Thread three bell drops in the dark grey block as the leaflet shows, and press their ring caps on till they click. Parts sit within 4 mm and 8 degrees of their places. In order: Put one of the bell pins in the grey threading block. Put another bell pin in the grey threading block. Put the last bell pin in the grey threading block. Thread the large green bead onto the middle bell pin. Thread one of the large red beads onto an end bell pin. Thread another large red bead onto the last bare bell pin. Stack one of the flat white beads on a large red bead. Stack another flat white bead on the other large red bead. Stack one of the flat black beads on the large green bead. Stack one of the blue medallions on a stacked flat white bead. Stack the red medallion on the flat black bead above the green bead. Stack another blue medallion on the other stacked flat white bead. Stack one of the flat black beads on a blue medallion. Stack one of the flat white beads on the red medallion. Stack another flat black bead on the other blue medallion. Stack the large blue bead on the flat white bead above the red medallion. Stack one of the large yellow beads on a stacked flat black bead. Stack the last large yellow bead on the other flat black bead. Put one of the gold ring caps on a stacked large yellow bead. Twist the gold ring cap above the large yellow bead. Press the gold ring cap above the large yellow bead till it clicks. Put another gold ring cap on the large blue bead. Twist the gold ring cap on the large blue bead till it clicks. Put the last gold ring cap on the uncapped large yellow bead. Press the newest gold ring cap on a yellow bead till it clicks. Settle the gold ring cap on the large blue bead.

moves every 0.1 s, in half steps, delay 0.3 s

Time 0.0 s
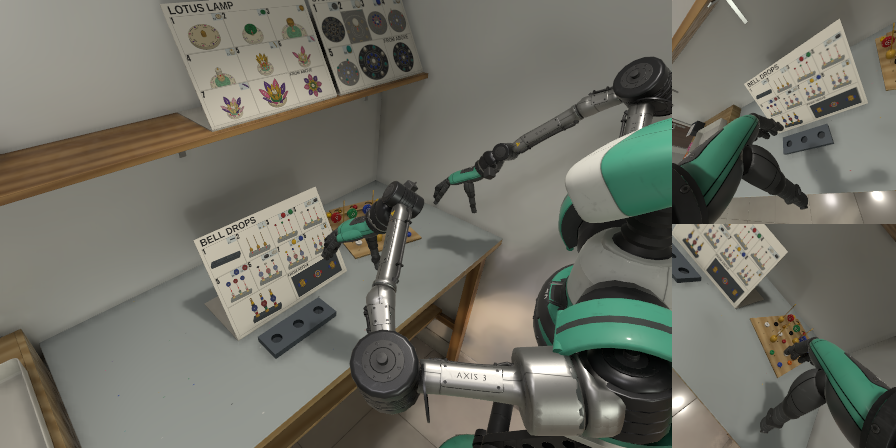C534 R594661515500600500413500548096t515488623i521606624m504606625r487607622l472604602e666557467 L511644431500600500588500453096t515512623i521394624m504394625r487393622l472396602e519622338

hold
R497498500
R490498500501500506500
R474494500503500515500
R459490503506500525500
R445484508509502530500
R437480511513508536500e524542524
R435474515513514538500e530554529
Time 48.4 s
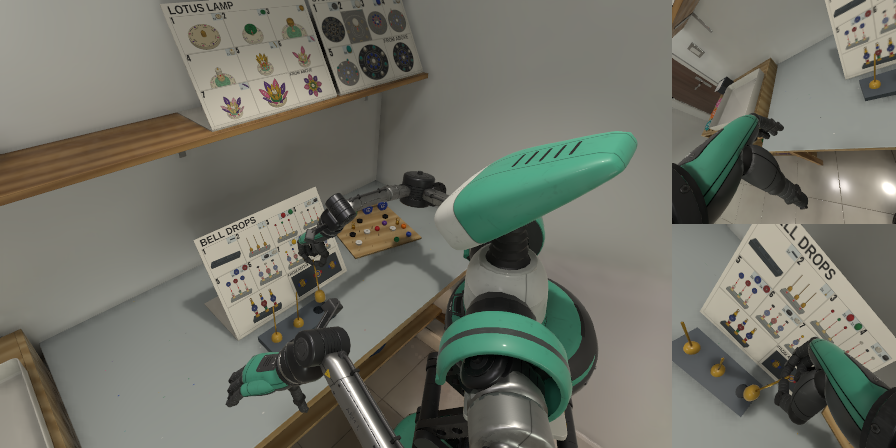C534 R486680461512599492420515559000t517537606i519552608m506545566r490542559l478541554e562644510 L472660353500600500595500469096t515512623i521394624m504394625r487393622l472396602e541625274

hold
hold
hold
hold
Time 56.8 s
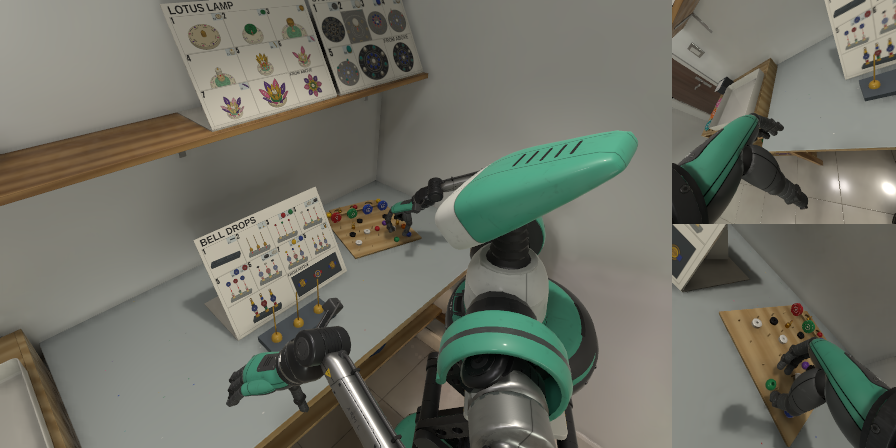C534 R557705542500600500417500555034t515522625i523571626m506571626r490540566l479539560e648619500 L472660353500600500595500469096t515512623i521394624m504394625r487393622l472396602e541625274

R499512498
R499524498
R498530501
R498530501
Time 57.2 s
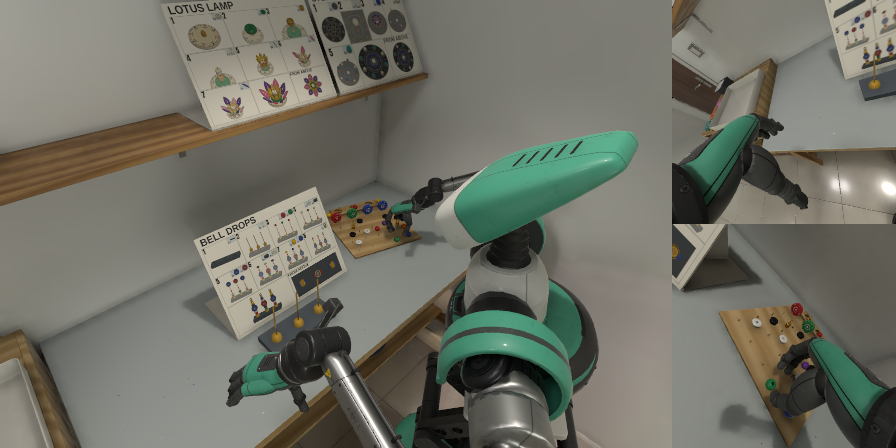C534 R557705542500600500417500555034t515522625i523571626m506571626r490540566l479539560e648619500 L472660353500600500595500469096t515512623i521394624m504394625r487393622l472396602e541625274

R498528501
R500524500
R500514500
hold
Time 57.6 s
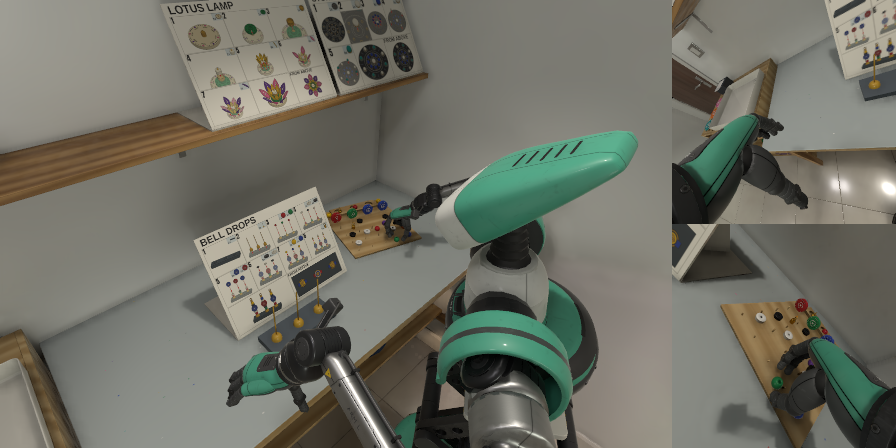C534 R557712542500600500417500555034t515522625i523571626m506571626r490540566l479539560e647621502 L472660353500600500595500469096t515512623i521394624m504394625r487393622l472396602e541625274

hold
Rt500504500i500496500m500496500
Rt500506500i500494500m500494500
Rt500506500i500494500m500494500
Rt500501499i500494499m500494499
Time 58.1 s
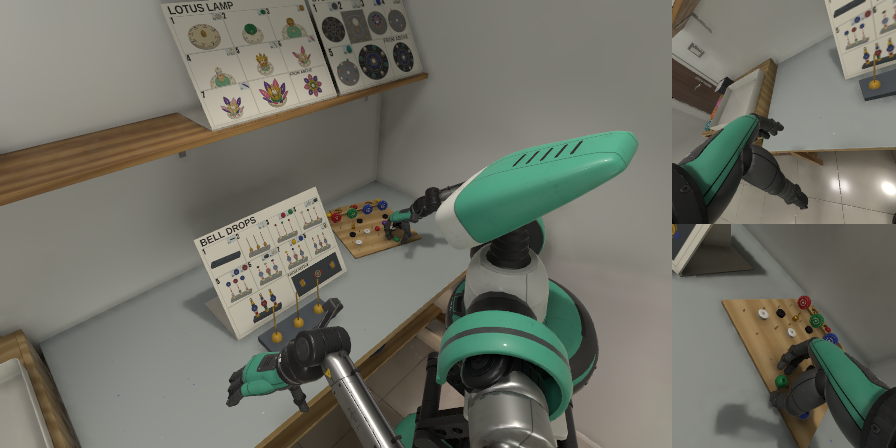C534 R557714542500600500417500555033t515522625i523571626m506571626r490540566l479539560e646622504 L472660353500600500595500469096t515512623i521394624m504394625r487393622l472396602e541625274

Ri500494499m500494499
Ri500495500m500494500
Rt500499500i500496500m500495500
Ri500496500m500495500
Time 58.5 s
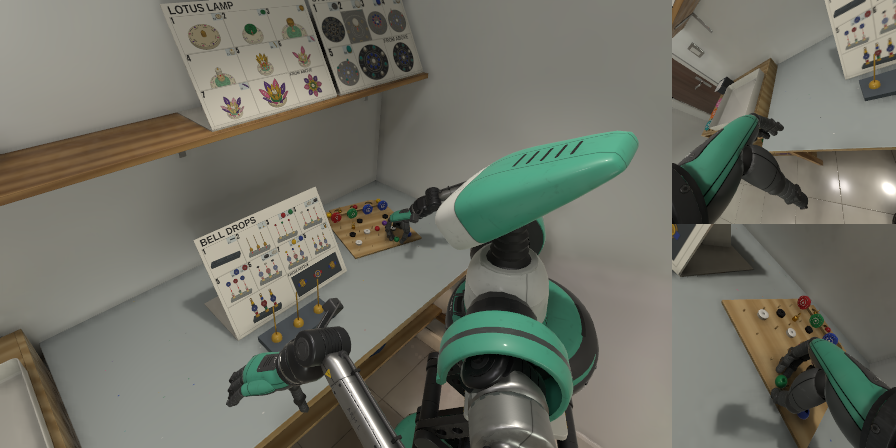C534 R557714542500600500417500555021t515527625i523564625m506563625r490540566l479539560e646622504 L472660353500600500595500469096t515512623i521394624m504394625r487393622l472396602e541625274

Ri500495500m500495500
Rm500495500
Ri500495500m500495500
Rt500503500i500499500m500499500
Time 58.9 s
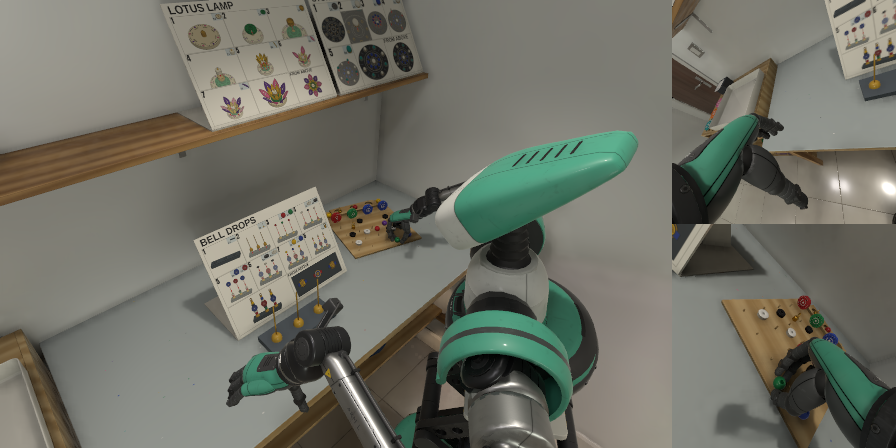C534 R557714542500600500417500555017t515525624i524558625m506556625r490540566l479539560e646622504 L472660353500600500595500469096t515512623i521394624m504394625r487393622l472396602e541625274

Rt500509499i500498499m500498499l500500499
Rt501514497i499497498m500497497r500500497l500500498
Rt501514497i499495498m499495497l500500497
Rr500500497
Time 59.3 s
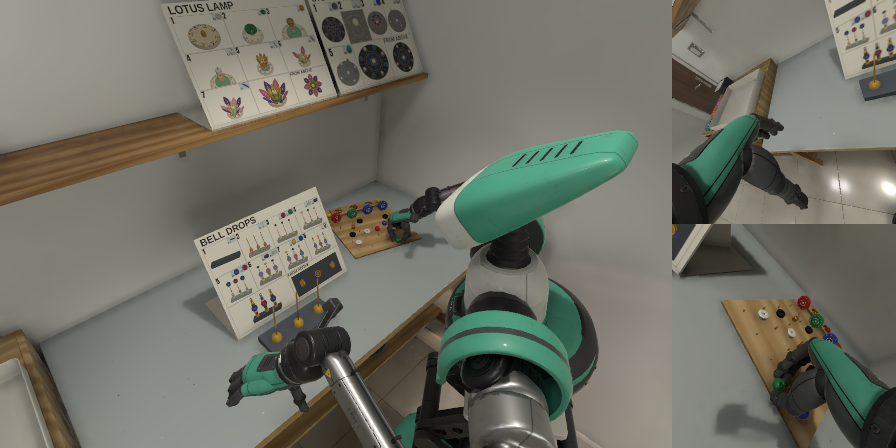C534 R557714542500600500417500555015t515524625i524555626m506553626r490540566l479539560e646622504 L472660353500600500595500469096t515512623i521394624m504394625r487393622l472396602e541625274

Rt501513497i498492498m499493497r500500497l501501497
Rr500500497
Rt500512497r500500497l501501498
R500496500r500500497l500500498
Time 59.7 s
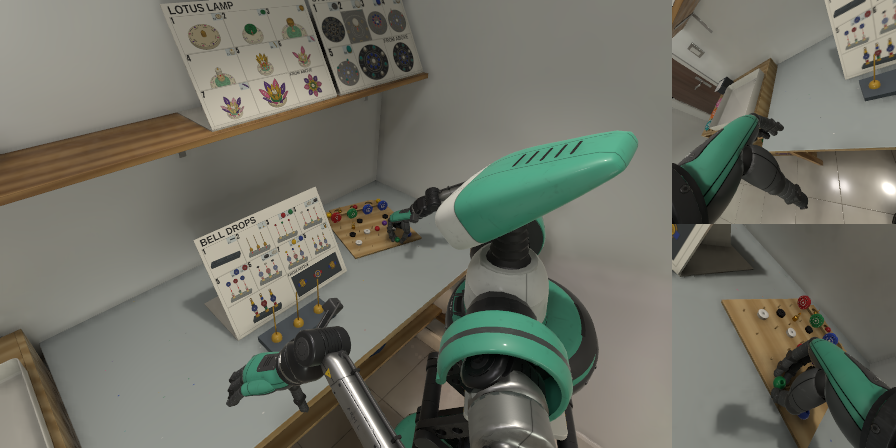C534 R557714542500600500417500555012t516528624i524556625m506554625r490540563l479539557e646622504 L472660353500600500595500469096t515512623i521394624m504394625r487393622l472396602e541625274

R499482498
R495466494r500501498l500500498
R479456473
R459452451
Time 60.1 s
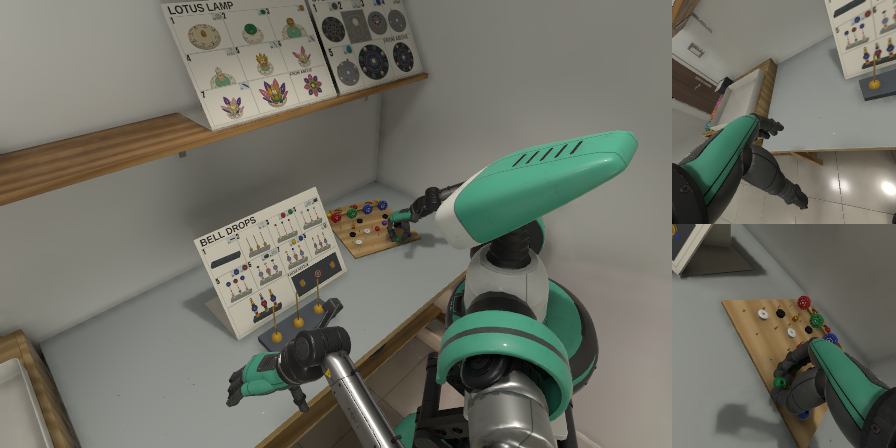C534 R557714542500600500417500555011t516527624i524555626m506553625r491540559l479540554e646622504 L472660353500600500595500469096t515512623i521394624m504394625r487393622l472396602e541625274

R445458434500498500500t499513497m500494498r499501499l500501499e495516507
R437466425e486524518
R432470419
R430468420r500501499l500501499
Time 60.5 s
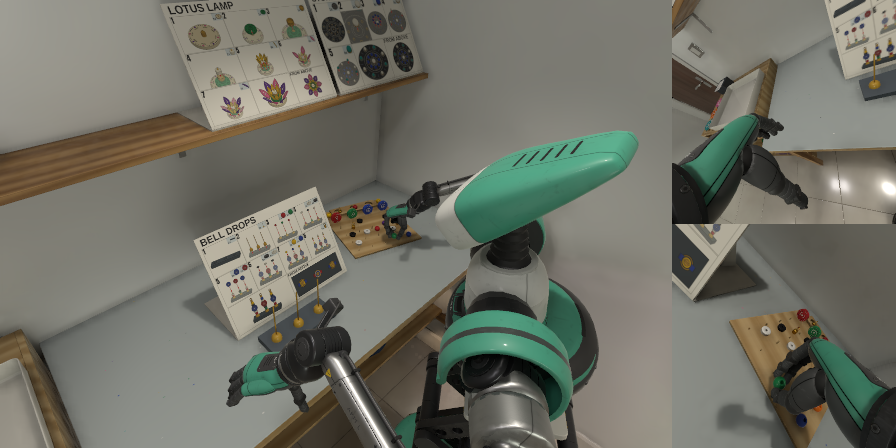C534 R551704535500600500417500555011t516527624i524555626m506553625r491541558l479540552e647621502 L472660353500600500595500469096t515512623i521394624m504394625r487393622l472396602e541625274

R432470419500498500500
R432470419
R432472419
R432472419
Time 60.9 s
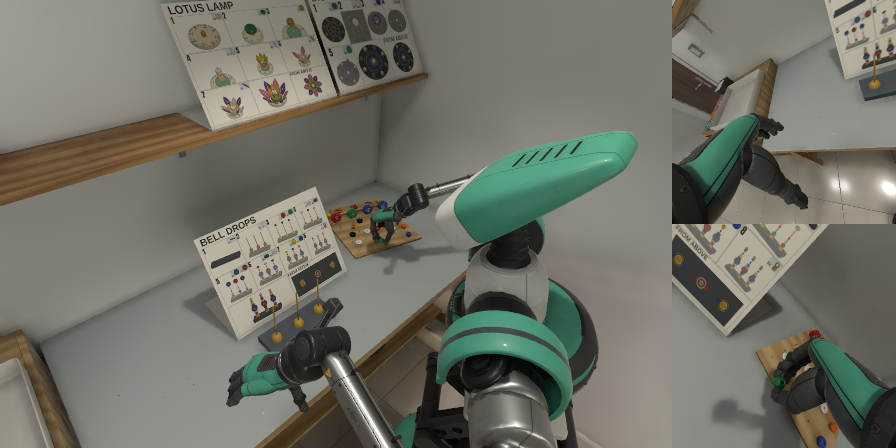C534 R537698518500600500416500555012t515527625i524555626m506553626r490542556l478541551e642625507 L472660353500600500595500469096t515512623i521394624m504394625r487393622l472396602e541625274

R432470419
R433470421500498500500
R433470421
R432470419
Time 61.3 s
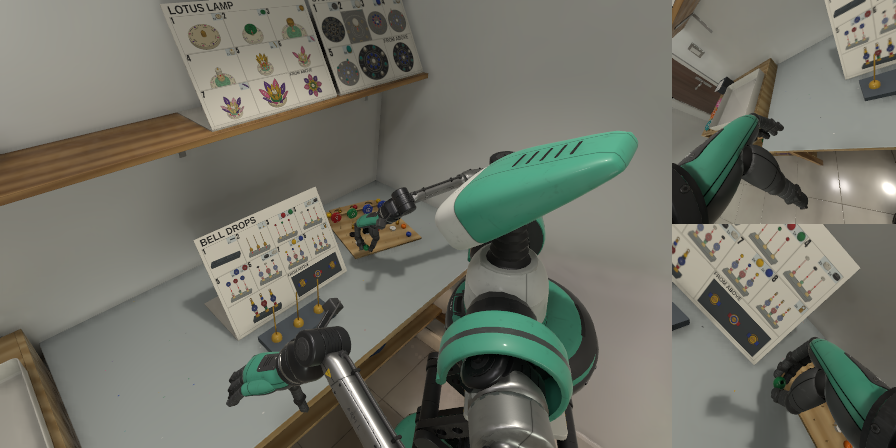C534 R523692501500600500416500554012t515527625i524555626m506553626r490542556l478542551e627631516 L472660353500600500595500469096t515512623i521394624m504394625r487393622l472396602e541625274

R433472418e374522505
R432472419498498501500
R432470419
R433470418
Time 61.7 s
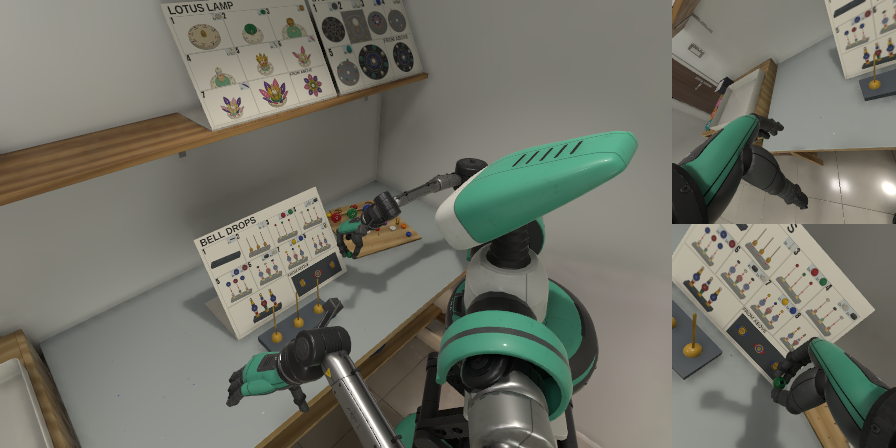C534 R509686484500600501415500553012t515527625i524555626m506553626r490542556l478542551e603639521 L472660353500600500595500469096t515512623i521394624m504394625r487393622l472396602e541625274

R433470418
R433470421e391494455
R433470421e399488448
R434472419e406488441
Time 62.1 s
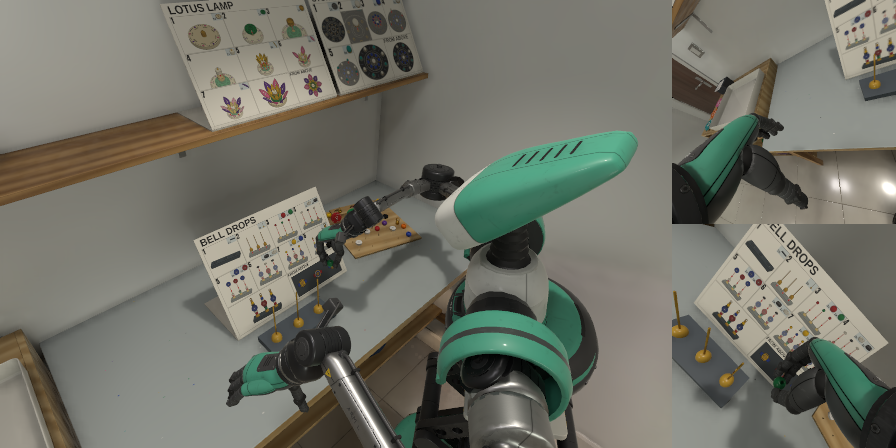C534 R495680467500600500415500553012t515527625i524555626m506553626r490542556l478542551e577642518 L472660353500600500595500469096t515512623i521394624m504394625r487393622l472396602e541625274

R441482427500498500500e420492442
R449490439
R467504460
R482512479
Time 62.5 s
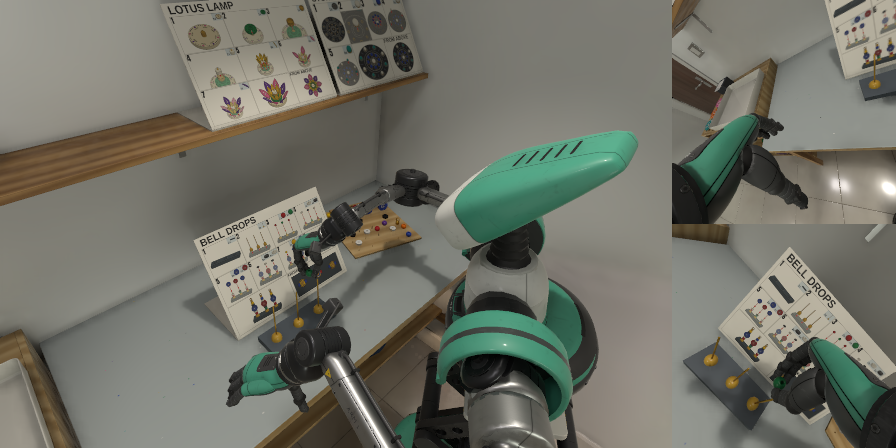C534 R481674450500600500415500552012t515527625i524555626m506553626r490542556l478542551e555640506 L472660353500600500595500469096t515512623i521394624m504394625r487393622l472396602e541625274

R495512494
Rt498512497r500501500
hold
R500500500
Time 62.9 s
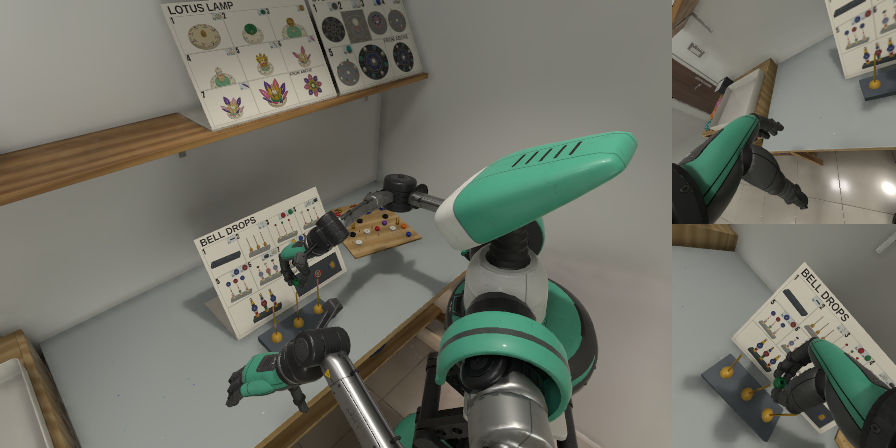C534 R475675442501600501415500552012t515527625i524555626m506553626r490542556l478542551e546640498 L472660353500600500595500469096t515512623i521394624m504394625r487393622l472396602e541625274

hold
hold
hold
R500502500
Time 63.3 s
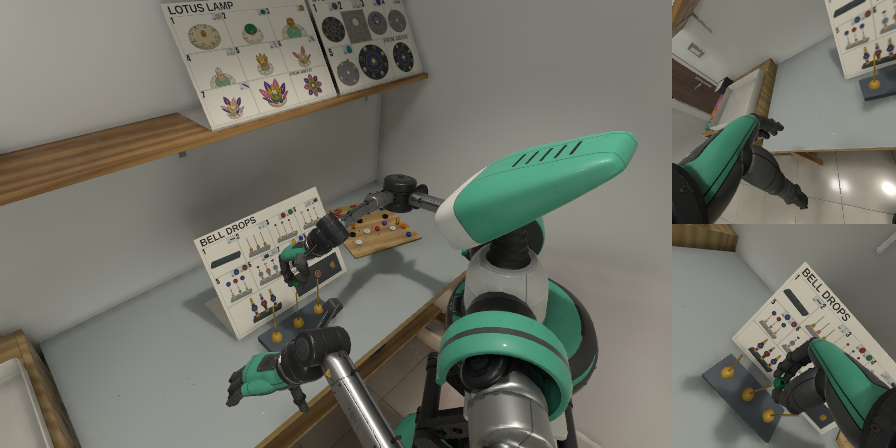C534 R475675442500600500415500552012t514527624i524555626m506553626r490543556l478542551e546641498 L472660353500600500595500469096t515512623i521394624m504394625r487393622l472396602e541625274

R499506498
R500510497
R500510497
R499510498
R500512500t500513497
R500512500
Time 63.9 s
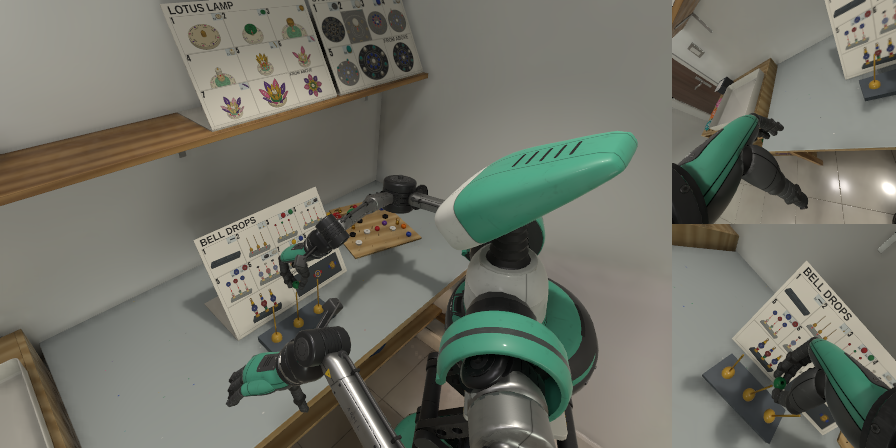C534 R475677442500600500415500552012t514527624i524555626m506553626r490543556l478542551e546641498 L472660353500600500595500469096t515512623i521394624m504394625r487393622l472396602e541625274

R498510501
R498508504
R498510507
R498510504
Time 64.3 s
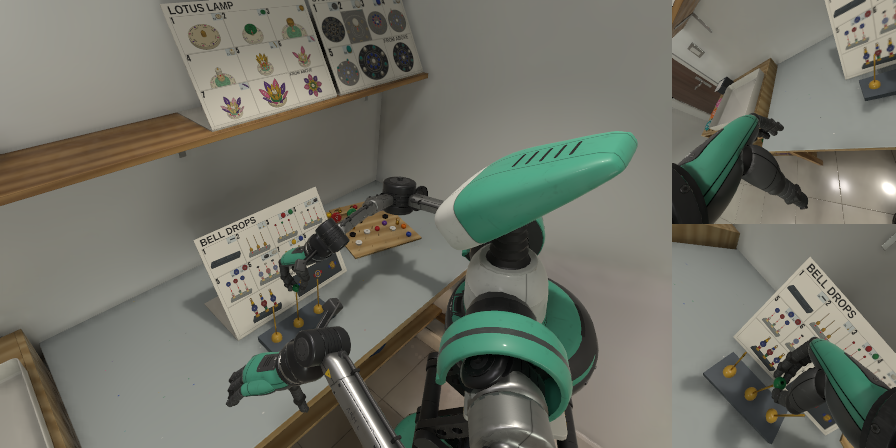C534 R475679442500600500414500552012t514527625i524555626m506553626r490543556l478542551e546642498 L472660353500600500595500469096t515512623i521394624m504394625r487393622l472396602e541625274

R500512500
R502510499
hold
hold
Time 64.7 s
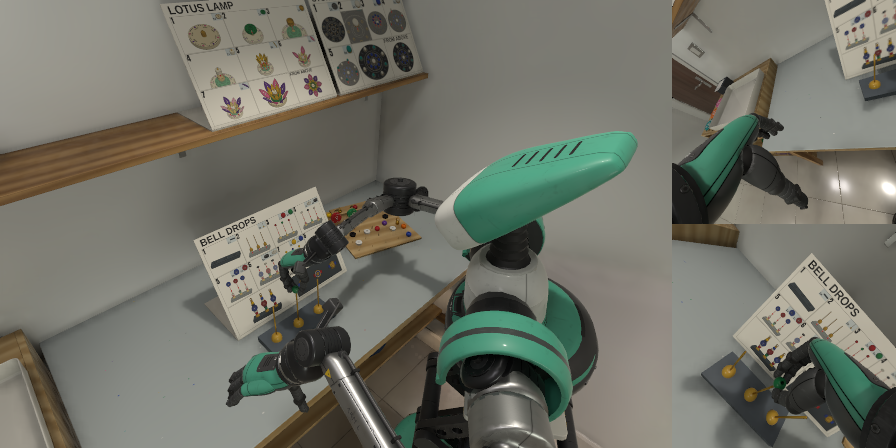C534 R474681443500600500415500552012t514527625i524555626m506553626r490543556l478542551e547643498 L472660353500600500595500469096t515512623i521394624m504394625r487393622l472396602e541625274

R500516500
R500536500
R500556500e506518500
R500566500t501513497i498493497e506522500
